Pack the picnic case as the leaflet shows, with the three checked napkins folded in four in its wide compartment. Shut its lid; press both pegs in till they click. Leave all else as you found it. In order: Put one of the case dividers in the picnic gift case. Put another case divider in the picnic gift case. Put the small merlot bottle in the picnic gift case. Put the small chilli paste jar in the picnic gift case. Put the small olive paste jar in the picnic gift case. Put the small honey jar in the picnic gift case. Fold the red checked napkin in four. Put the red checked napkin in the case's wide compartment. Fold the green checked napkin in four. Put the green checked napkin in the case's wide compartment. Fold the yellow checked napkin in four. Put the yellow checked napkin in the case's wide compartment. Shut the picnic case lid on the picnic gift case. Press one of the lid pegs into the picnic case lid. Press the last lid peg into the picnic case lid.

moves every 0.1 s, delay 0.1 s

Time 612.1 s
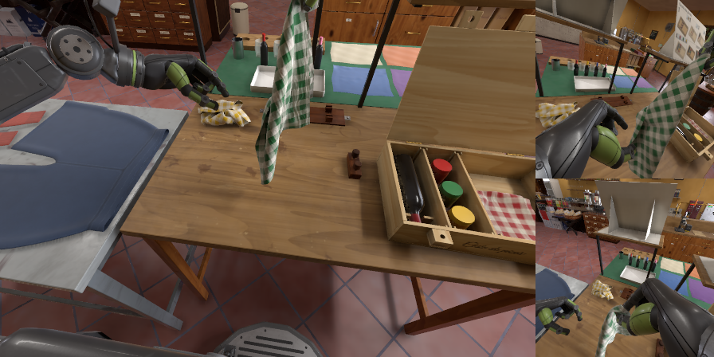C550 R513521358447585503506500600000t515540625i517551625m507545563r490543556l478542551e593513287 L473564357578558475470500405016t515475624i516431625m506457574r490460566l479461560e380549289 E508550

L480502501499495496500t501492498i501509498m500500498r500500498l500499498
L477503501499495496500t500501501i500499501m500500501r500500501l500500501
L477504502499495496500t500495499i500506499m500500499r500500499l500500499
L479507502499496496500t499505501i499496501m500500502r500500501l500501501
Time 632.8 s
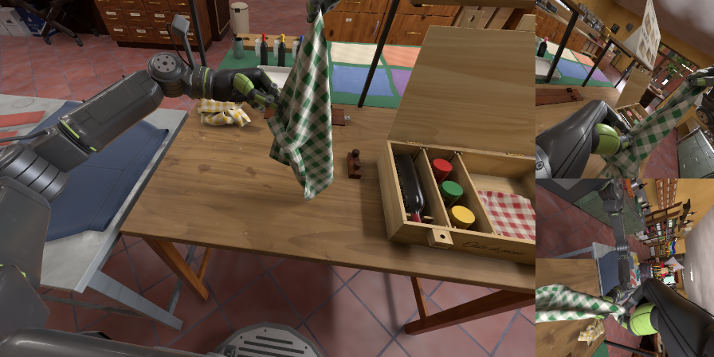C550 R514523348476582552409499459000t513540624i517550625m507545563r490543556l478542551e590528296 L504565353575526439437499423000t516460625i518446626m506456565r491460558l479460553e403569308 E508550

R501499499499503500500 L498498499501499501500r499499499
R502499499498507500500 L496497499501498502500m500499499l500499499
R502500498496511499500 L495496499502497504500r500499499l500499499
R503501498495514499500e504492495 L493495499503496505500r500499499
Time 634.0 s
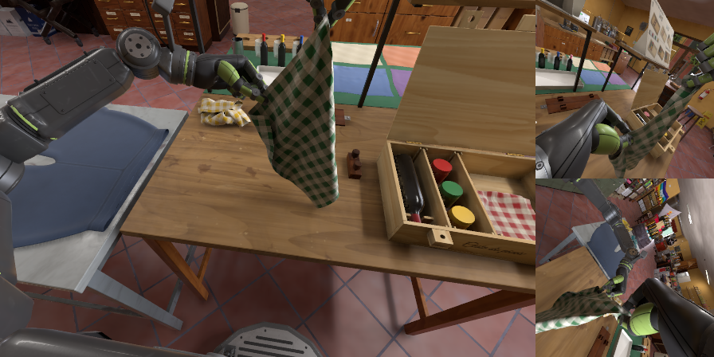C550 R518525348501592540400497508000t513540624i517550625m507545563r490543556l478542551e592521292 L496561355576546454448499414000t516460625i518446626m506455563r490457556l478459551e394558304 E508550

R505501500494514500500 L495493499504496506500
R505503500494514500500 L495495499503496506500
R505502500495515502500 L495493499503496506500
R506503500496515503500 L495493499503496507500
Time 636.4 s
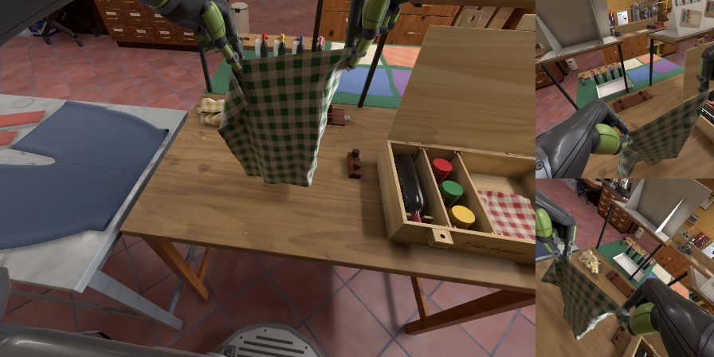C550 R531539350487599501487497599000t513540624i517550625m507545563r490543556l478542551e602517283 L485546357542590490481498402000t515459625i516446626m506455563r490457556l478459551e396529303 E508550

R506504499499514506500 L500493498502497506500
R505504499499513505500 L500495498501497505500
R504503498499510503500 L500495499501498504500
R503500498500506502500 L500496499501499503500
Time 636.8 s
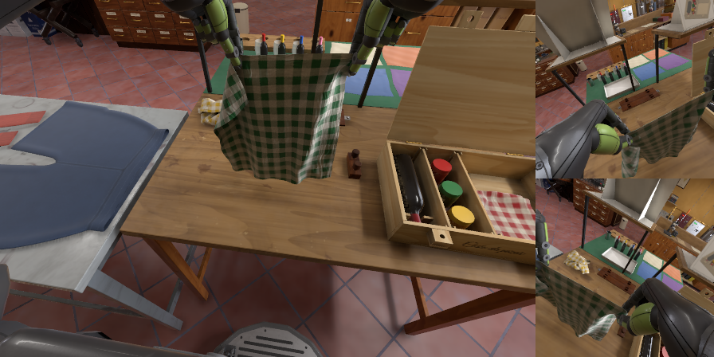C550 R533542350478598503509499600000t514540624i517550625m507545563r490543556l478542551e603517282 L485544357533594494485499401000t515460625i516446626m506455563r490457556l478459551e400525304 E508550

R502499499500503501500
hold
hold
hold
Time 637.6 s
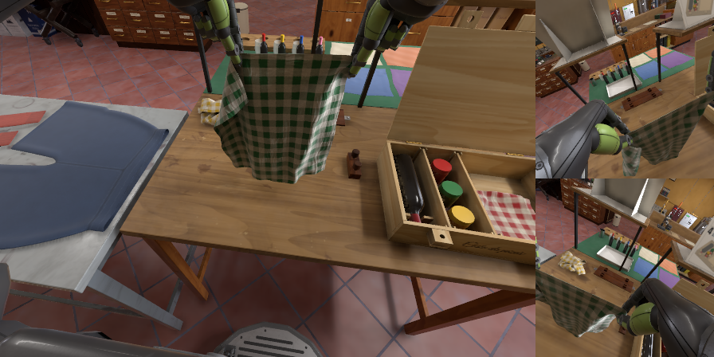C550 R533542350476597504515500599000t514540624i517550625m507545563r490543556l478542551e603517282 L485544357531595495486500401000t515460625i516446626m506455563r490457556l478459551e401524304 E508550

Lt502485495i503516494
Lt501488496i502513495
Lt501489497i502511496r500500501l500500501
Lt500491497i501510497m500500501
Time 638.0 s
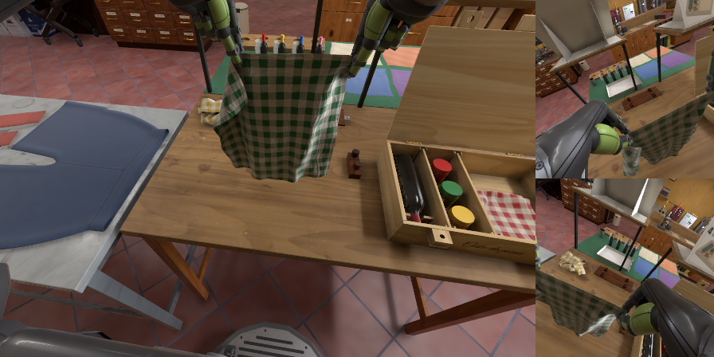C550 R533542350476597504515500599000t514540624i517550625m507545563r490543556l478542551e603517282 L485544357531595495486500401000t515460625i517446626m506455563r490457556l478459551e401524304 E508550

Li501509497m500501503r500501502l501501502
Lt500492498i501508498m500501504r500501503l501501503
Lt500492498m500501504r500501503
Lm500500503r500500503l500500502
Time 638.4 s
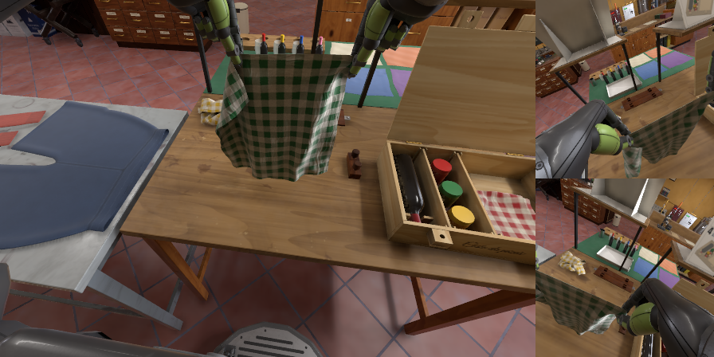C550 R533542350476597504515500599000t514540624i517550625m507545563r490543556l478542551e603517282 L485544357531595495486500401000t516461626i517448626m506456566r490458558l479459553e401524304 E508550

Li501506498m500500502r500500502l500500502
Lm500500502
Lt499493498r500501501
L498499500i501506498r500501501l501501501
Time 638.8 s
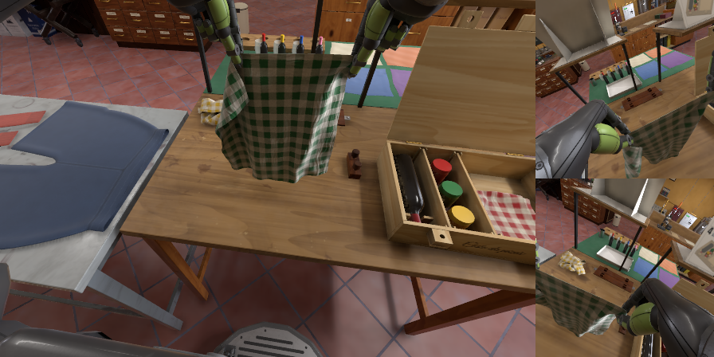C550 R533542350476597504515500599000t514540624i517550625m507545563r490543556l478542551e603517282 L485544357530595495486500401000t516460626i516447626m506456569r490458561l478460555e401524304 E508550

L496499500m500500501
L495499500r500500501
L496499499m500500501l500500501
L496499499
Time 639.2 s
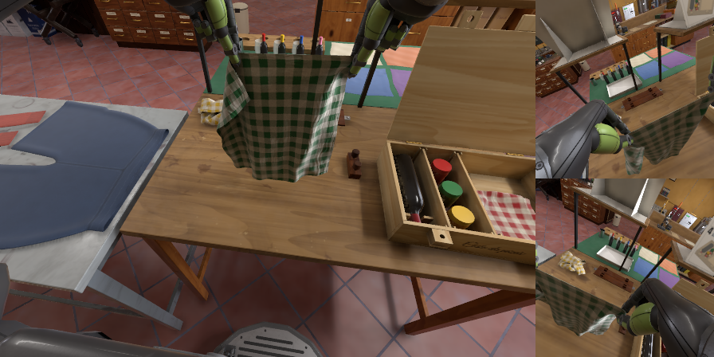C550 R533542350476597504515500599000t514540624i517550625m507545563r490543556l478542551e603517282 L484544357531595495486500401000t516460626i517448626m506456570r490459562l479461556e400524304 E508550

L495499499t499494498
L495499500
L495499500
L495499500
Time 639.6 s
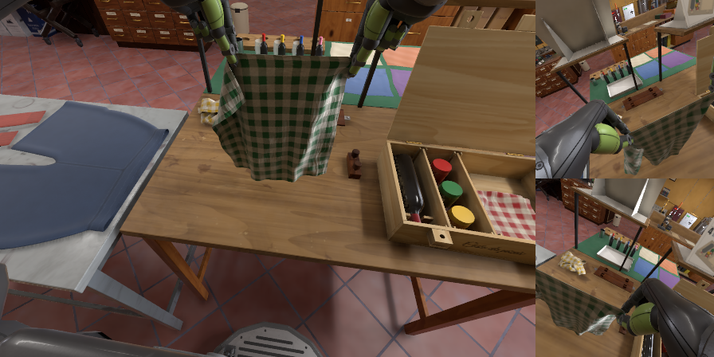C550 R533542350476597504515500599000t514540624i517550625m507545563r490543556l478542551e603517282 L483544357531595495486500401000t517460626i517448626m506456571r490459563l479460557e399525303 E508550

L494499500
L494499500
R500499499 L501499499
hold
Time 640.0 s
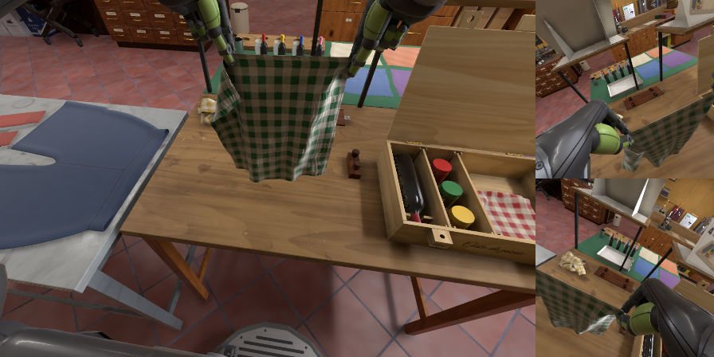C550 R533542350476597504515500599000t514540624i517550625m507545563r490543556l478542551e603516282 L482544357531595495486500401000t517460626i517447626m506456571r490459563l479460557e398525303 E508550

hold
hold
hold
hold
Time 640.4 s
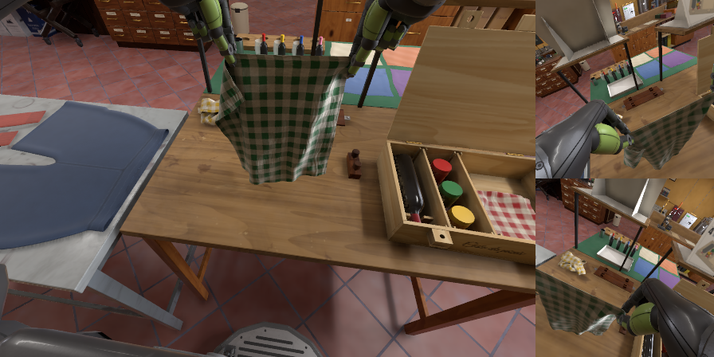C550 R532542350476597504515500599000t514540624i517550625m507545563r490543556l478542551e603516282 L482544357530595495486500401000t517460626i517447626m506456571r490459563l479460557e399525303 E508550

hold
hold
hold
hold
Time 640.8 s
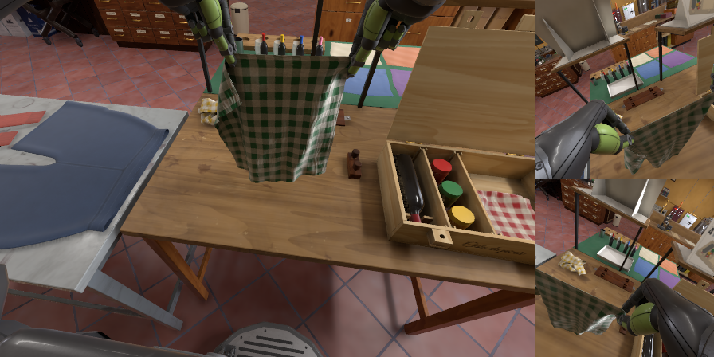C550 R532542350476597504515500599000t514540624i517550625m507545563r490543556l478542551e603516282 L482544357531595495486500401000t517460626i517447626m506456571r490459563l479460557e399525303 E508550

hold
hold
hold
hold
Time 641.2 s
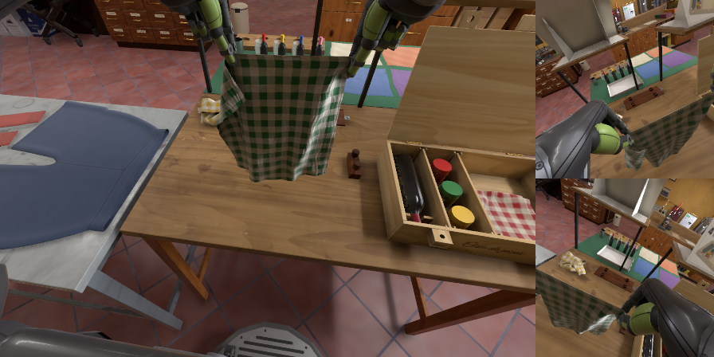C550 R532542350476597504515500599000t514540624i517550625m507545563r490543556l478542551e603516282 L482544357531595495486500401000t517460626i517447626m506456571r490459563l479460557e399525303 E508550

hold
hold
hold
hold
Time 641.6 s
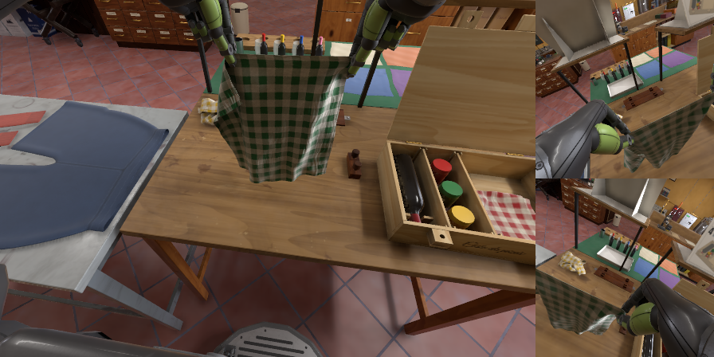C550 R532542350476597504515500599000t514540624i517550625m507545563r490543556l478542551e603516282 L482544357531595495486500401000t517460626i517447626m506456571r490459563l479460557e399525303 E508550

hold
hold
hold
hold
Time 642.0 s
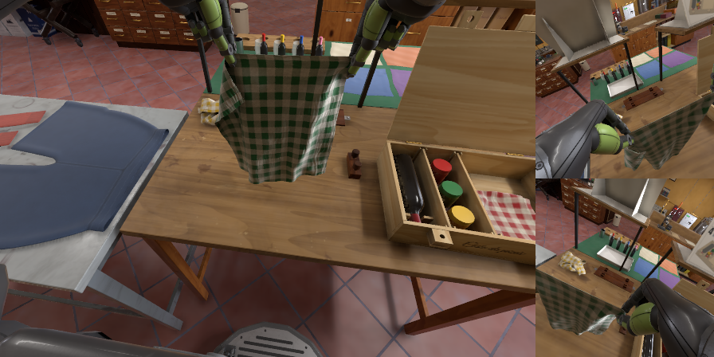C550 R532542350476597504515500599000t514540624i517550625m507545563r490543556l478542551e603516282 L482544357531595495486500401000t517460626i517447626m506456571r490459563l479460557e399525303 E508550

hold
hold
hold
hold
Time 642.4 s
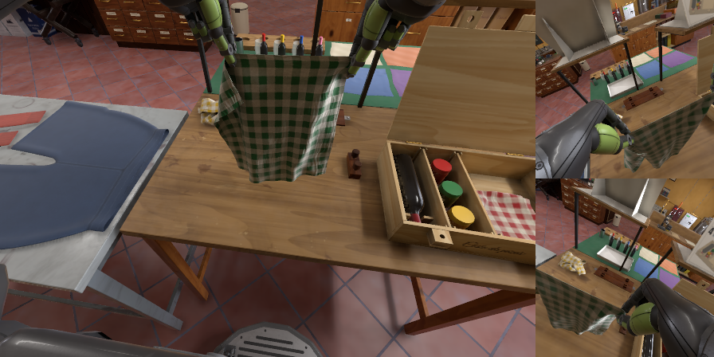C550 R532542350476597504515500599000t514540624i517550625m507545563r490543556l478542551e603516282 L482544357531595495486500401000t517460626i517447626m506456571r490459563l479460557e399525303 E508550

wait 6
L499498499t498494498
L497498499m500500501r500500501
L495499499
L495499500i501505499
L495499500
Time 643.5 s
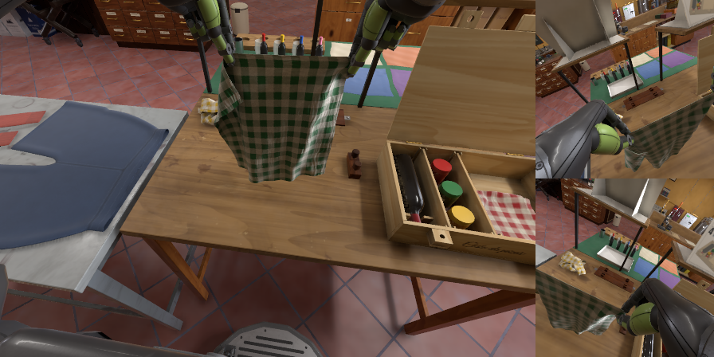C550 R532542350476597504515500599000t514540624i517550625m507545563r490543556l478542551e603516282 L481544357531595495486500401000t517461626i517447626m506456571r490459563l479460557e398525303 E508550

L494499500
L494499500
L494499500
L495499499l500500501
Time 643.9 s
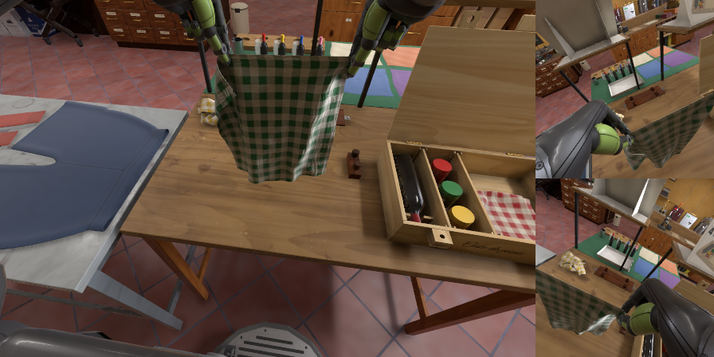C550 R532542350477597504515500599000t514540624i517550625m507545563r490543556l478542551e603516282 L479544358531595495486500401000t516460625i517447626m506456572r490459564l479460557e397526302 E508550

L495499499
L495499500
L494499500
L494499500
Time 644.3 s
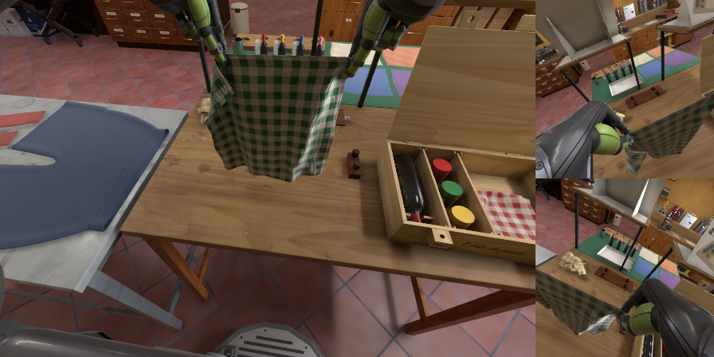C550 R532542350476597504515500599000t514540624i517550625m507545563r490543556l478542551e603516282 L478543358531595495486500401000t517460625i517447626m506456572r490459564l478461558e396526301 E508550

L494499500
L495499500
L494499500
L494499500
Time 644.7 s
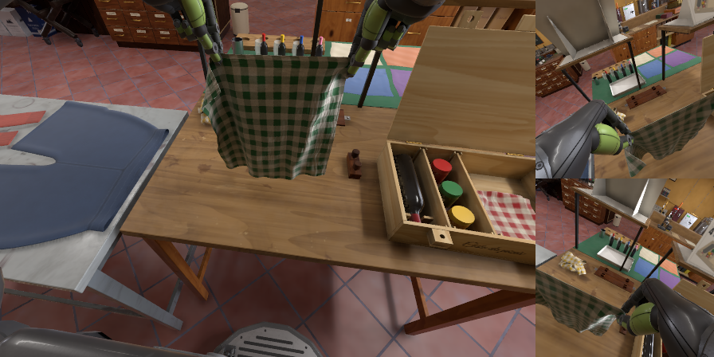C550 R532542350476597504514500599000t514540624i517550625m507545563r490543556l478542551e603516282 L476543358531595495486500401000t517460625i517446626m506456572r490459564l478461558e395527301 E508550

L493500500
L493500500
L493499501
L494498500
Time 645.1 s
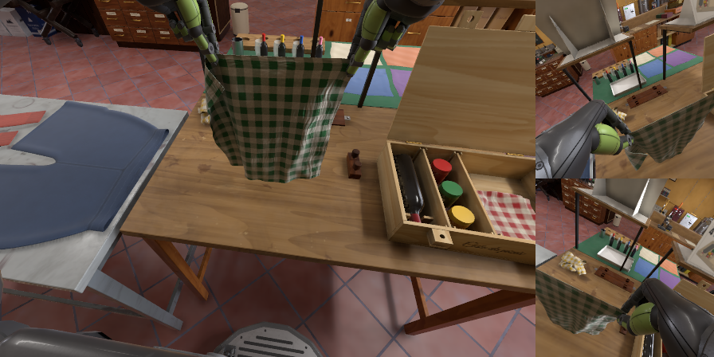C550 R532542350476597504515500599000t514541624i517550625m507545563r490543556l478542551e603516282 L474544358531595495486500401000t517460625i517446626m506456572r490459564l478461558e394527300 E508550

L493499500
L494499500
hold
hold
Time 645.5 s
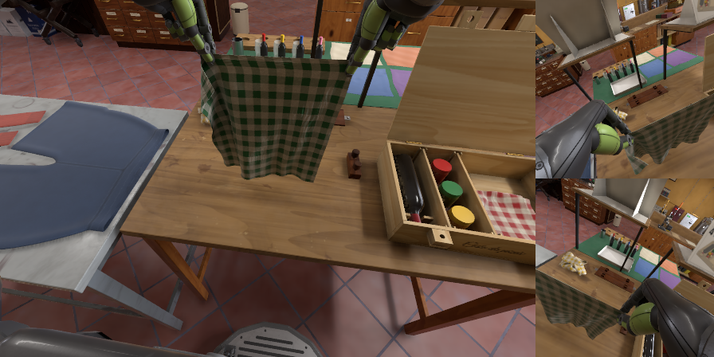C550 R532542350476597504514500599000t515540624i517550625m507545563r490543556l478542551e603516282 L473544358531595495486500401000t517460625i517446626m506456572r490459564l478461558e393528299 E508550

hold
hold
hold
hold
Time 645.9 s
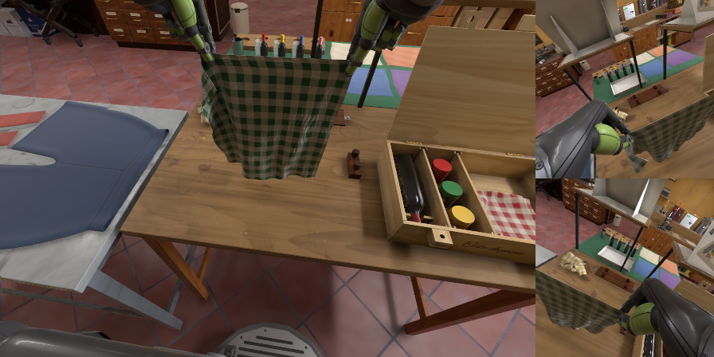C550 R532542350476597504514500599000t515540624i517550625m507545563r490543556l478542551e603516282 L473544358531595495486500401000t517460625i517446626m506456572r490459564l478461558e393528299 E508550

hold
hold
hold
hold
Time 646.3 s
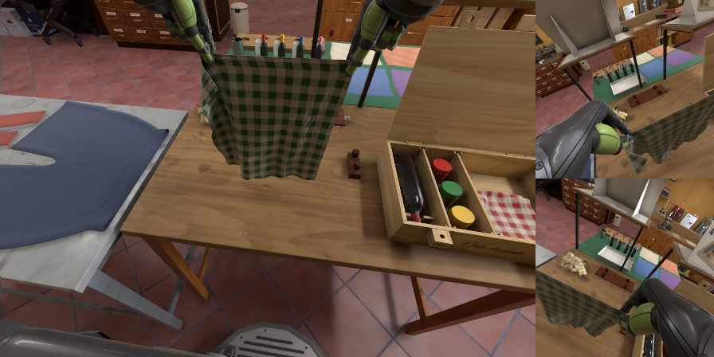C550 R532542350476597504514500599000t515540624i517550625m507545563r490543556l478542551e603516282 L473544358531595495486500401000t517460625i517446626m506456572r490459564l478461558e393528299 E508550

hold
hold
hold
hold
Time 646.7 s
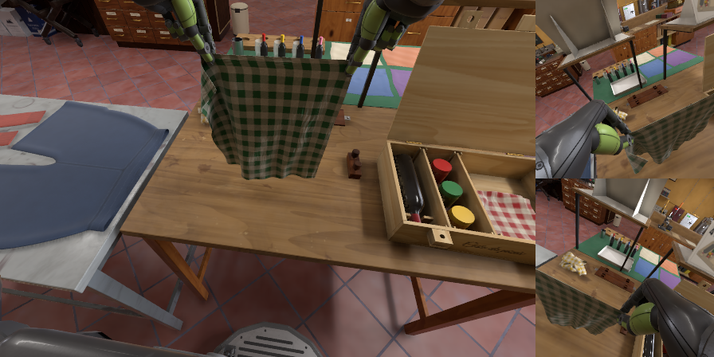C550 R532542350476597504514500599000t515540624i517550625m507545563r490543556l478542551e603516282 L473544358531595495486500401000t517460625i517446626m506456572r490459564l478461558e393528299 E508550

hold
hold
hold
hold
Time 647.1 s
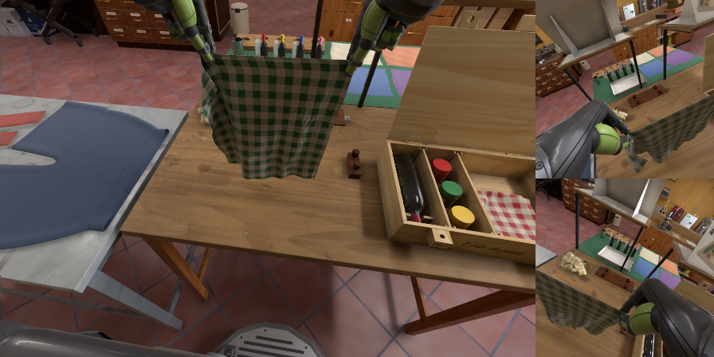C550 R532542350476597504514500599000t515540624i517550625m507545563r490543556l478542551e603516282 L473544358531595495486500401000t517460625i517446626m506456572r490459564l478461558e393528299 E508550

hold
hold
hold
L496499500
L494499501
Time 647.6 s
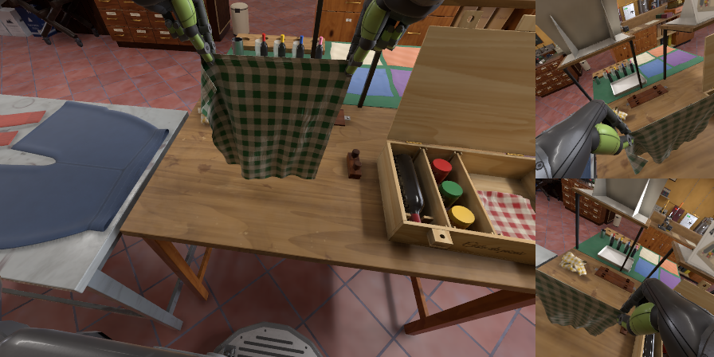C550 R532542350476597504514500599000t515540624i517550625m507545563r490543556l478542551e603516282 L473544358531595495486500401000t517460625i517446626m506456572r490459564l478461558e393528299 E508550

L494498500
L495498500
L495499500
L496499499
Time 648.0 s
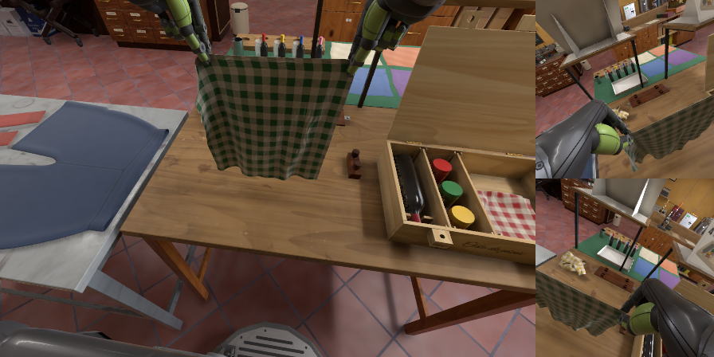C550 R532542350476597504515500599000t515540624i517550625m507545563r490543556l478542551e603516282 L471544359531595495486500401000t517460625i517447626m506456572r490459564l478461558e392528299 E508550

L497498499
hold
hold
hold
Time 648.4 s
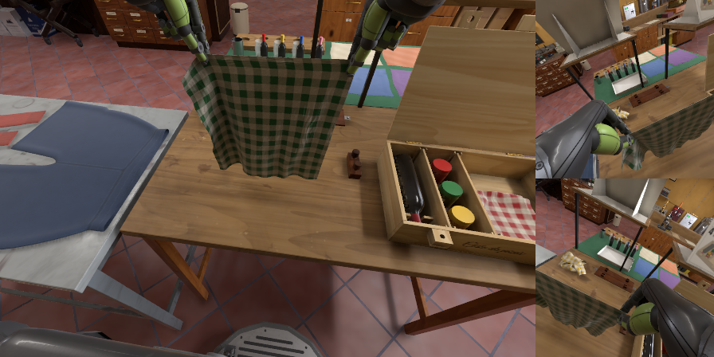C550 R532542350476597504515500599000t515540624i517550625m507545563r490543556l478542551e603516282 L470544359531595495486500401000t517460625i517447626m506456572r490459564l478461558e392529298 E508550

L498499499
L497499500
L496499500
L495498500
